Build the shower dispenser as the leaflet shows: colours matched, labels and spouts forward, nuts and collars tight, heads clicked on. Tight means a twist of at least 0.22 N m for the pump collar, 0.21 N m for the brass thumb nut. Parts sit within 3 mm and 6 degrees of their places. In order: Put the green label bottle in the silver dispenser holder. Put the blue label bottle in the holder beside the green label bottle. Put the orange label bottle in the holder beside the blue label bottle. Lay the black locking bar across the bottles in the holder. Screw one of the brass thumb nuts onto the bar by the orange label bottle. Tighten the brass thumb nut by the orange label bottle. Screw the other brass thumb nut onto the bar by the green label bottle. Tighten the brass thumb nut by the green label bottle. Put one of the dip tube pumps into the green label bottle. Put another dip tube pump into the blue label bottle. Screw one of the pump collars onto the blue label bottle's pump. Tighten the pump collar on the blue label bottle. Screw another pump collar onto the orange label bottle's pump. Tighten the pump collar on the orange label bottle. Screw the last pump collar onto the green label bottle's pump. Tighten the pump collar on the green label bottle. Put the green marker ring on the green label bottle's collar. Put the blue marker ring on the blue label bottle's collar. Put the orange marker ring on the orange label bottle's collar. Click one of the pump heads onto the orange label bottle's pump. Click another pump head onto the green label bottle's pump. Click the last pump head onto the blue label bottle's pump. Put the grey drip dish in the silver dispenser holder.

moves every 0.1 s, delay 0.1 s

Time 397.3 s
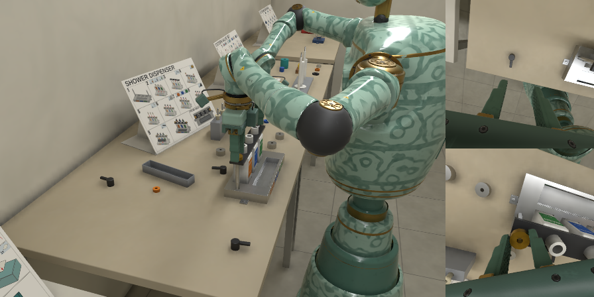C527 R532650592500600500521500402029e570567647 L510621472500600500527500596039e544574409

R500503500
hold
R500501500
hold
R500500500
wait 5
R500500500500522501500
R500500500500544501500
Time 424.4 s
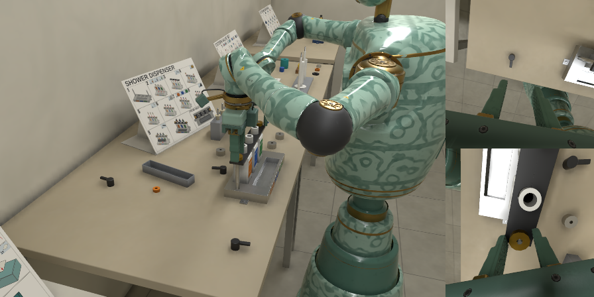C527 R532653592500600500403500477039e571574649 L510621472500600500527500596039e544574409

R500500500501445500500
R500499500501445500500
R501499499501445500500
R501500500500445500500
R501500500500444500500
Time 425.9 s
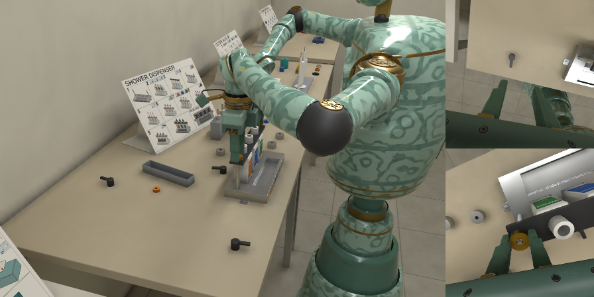C527 R532653592500600501450501414027e569569647 L510621472500600500527500596039e544574409

R500500501499554501500
R500499501499554501500
R500499501499553501500
R500499501499553501500
R500499501499554501500
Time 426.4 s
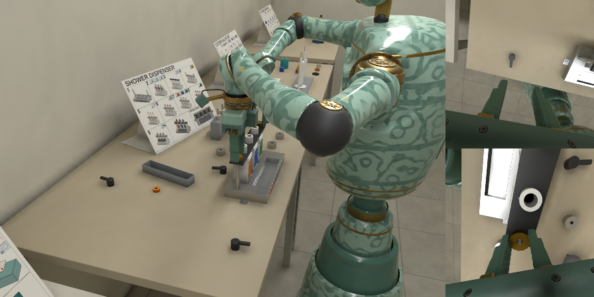C527 R533653592501600501400501496027e571576649 L510621472500600500527500596039e544574409

R500499501499554501500
R500499501499554500500
R500499501499553500500
R500499501499553500500
R499499501499554500500
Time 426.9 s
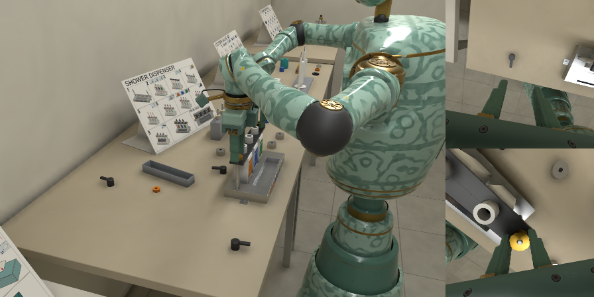C527 R533653592500600500443500582027e572583650 L510621472500600500527500596039e544574409

R499499501499554500500
R499499501499554500500
R499499501499554500500
R499499501499554501500
R499499502499554501500
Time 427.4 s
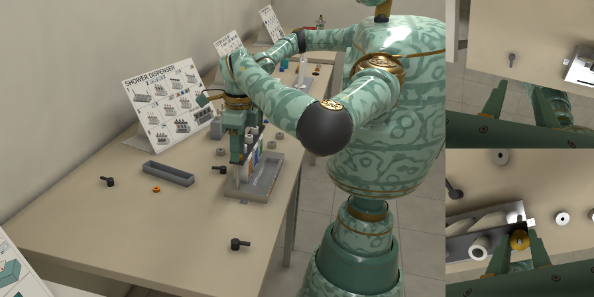C527 R533653592501600501539499592027e574590650 L510621472500600500527500596039e544574409

R499499502499553501500
R499499502499551501500
R499499502499539501500
R499499502500525501500
R499499502500518501500
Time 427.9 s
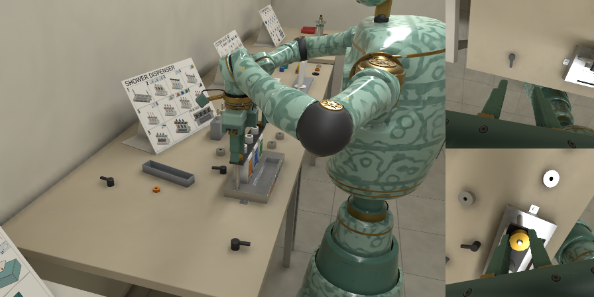C527 R533653592500600500597500526027e576597650 L510621472500600500527500596039e544574409

R499499502500517500500
R499499502500516500500
R499499502500516500500
R499499502500517500500
R499499502500517500500
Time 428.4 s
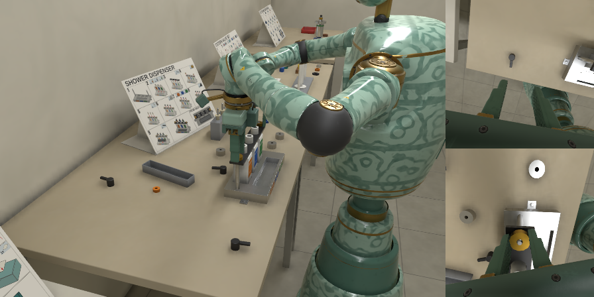C527 R533654592500600500600500493027e577600649 L510621472500600500527500596039e544574409

R499499502500517500500
R499499502500517500500
R499499502500517500500
R499499502500516500500
R499499502500513501500
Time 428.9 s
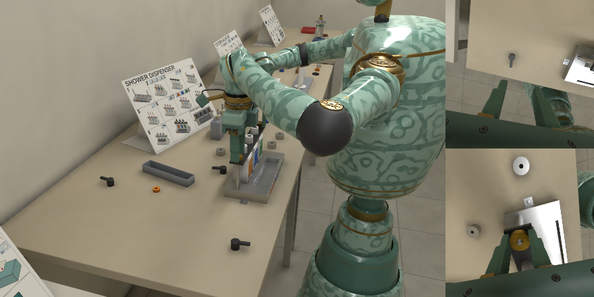C527 R533654592500600500593500463027e577602648 L510621472500600500527500596039e544574409

R500500500500496500500
hold
hold
hold
hold
R500500501500498500514
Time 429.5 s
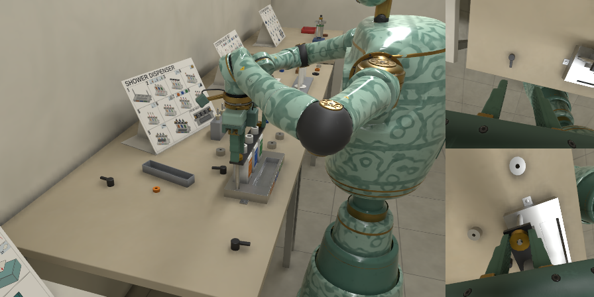C527 R533654592501600500592499460027e577603648 L510621472500600500527500596039e544574409

R500500501500498500512
hold
hold
hold
hold
R500487502
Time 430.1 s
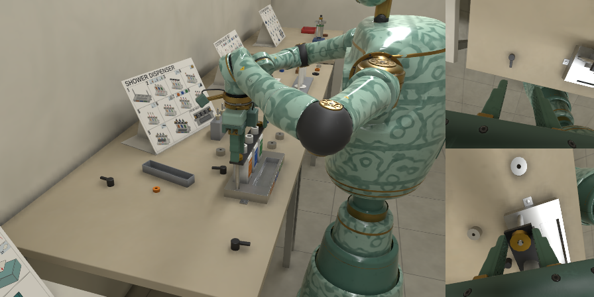C527 R533654592501600500592499461039e577602648 L510621472500600500527500596039e544574409

R497477507
R488481523500499500500
R478490540500498500500
R473497549500498500500
R472501551500497501500
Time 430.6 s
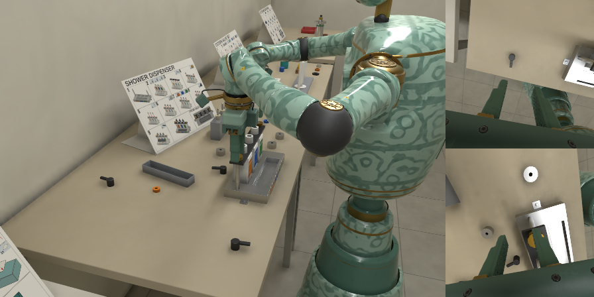C527 R527646601501600500593499463039e579597652 L510621472500600500527500596039e544574409

R472502551501497501500
R472502551501497501495
R472502552500497501500
R472502552500497501500
R472503550501497501500
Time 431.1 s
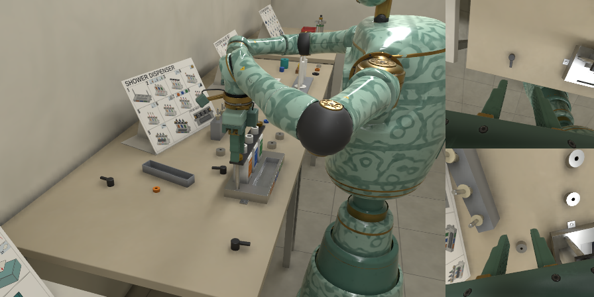C527 R512648629500600500595500468034e580592654 L510621472500600500527500596039e544574409

R473505548
R479509539501499501500
R484510529501499501500
R492507515
R497503504
